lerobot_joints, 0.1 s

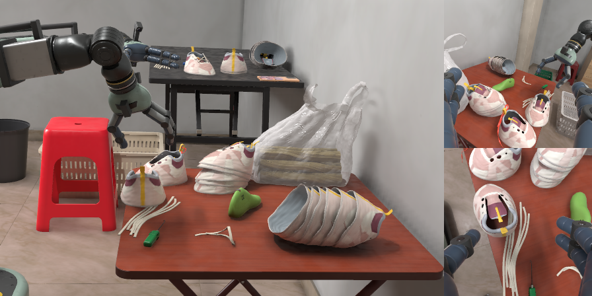R joints 9 102 71 26 -86 5, 602 -146 162, 32 40 -86, 94 -25 23, 91, tips 0 -55 146, 12 53 147, -12 54 147. L joints 29 94 101 86 -94 10, 609 203 293, 43 -90 -7, -90 -43 10, 126, tips 0 75 145, 12 -74 147, -12 -74 147. Torso joints 350. Camera 613 -1459 508, 12 96 -26, 99 -11 5
{"right_j1.pos": 8.7, "right_j2.pos": 102.1, "right_j3.pos": 70.8, "right_j4.pos": 26.1, "right_j5.pos": -86.1, "right_j6.pos": 5.0, "right_grip.pos": 72, "right_thumb_x.pos": 0.0, "right_thumb_y.pos": -54.8, "right_thumb_z.pos": 145.5, "right_index_x.pos": 11.5, "right_index_y.pos": 53.4, "right_index_z.pos": 146.7, "right_middle_x.pos": -11.5, "right_middle_y.pos": 53.9, "right_middle_z.pos": 146.8, "left_j1.pos": 29.1, "left_j2.pos": 94.4, "left_j3.pos": 101.3, "left_j4.pos": 86.3, "left_j5.pos": -94.0, "left_j6.pos": 9.8, "left_grip.pos": 100, "left_thumb_x.pos": 0.0, "left_thumb_y.pos": 75.2, "left_thumb_z.pos": 145.4, "left_index_x.pos": 11.5, "left_index_y.pos": -74.1, "left_index_z.pos": 146.5, "left_middle_x.pos": -11.5, "left_middle_y.pos": -74.1, "left_middle_z.pos": 146.5, "t1.pos": 349.7}

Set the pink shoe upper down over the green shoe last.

{"right_j1.pos": 6.0, "right_j2.pos": 101.1, "right_j3.pos": 69.9, "right_j4.pos": 26.9, "right_j5.pos": -88.8, "right_j6.pos": -3.4, "right_grip.pos": 73, "right_thumb_x.pos": 0.0, "right_thumb_y.pos": -54.9, "right_thumb_z.pos": 145.5, "right_index_x.pos": 11.5, "right_index_y.pos": 53.7, "right_index_z.pos": 146.6, "right_middle_x.pos": -11.5, "right_middle_y.pos": 54.4, "right_middle_z.pos": 146.6, "left_j1.pos": 29.1, "left_j2.pos": 94.4, "left_j3.pos": 101.3, "left_j4.pos": 86.3, "left_j5.pos": -94.0, "left_j6.pos": 9.8, "left_grip.pos": 100, "left_thumb_x.pos": 0.0, "left_thumb_y.pos": 75.2, "left_thumb_z.pos": 145.4, "left_index_x.pos": 11.5, "left_index_y.pos": -74.1, "left_index_z.pos": 146.5, "left_middle_x.pos": -11.5, "left_middle_y.pos": -74.1, "left_middle_z.pos": 146.5, "t1.pos": 349.6}
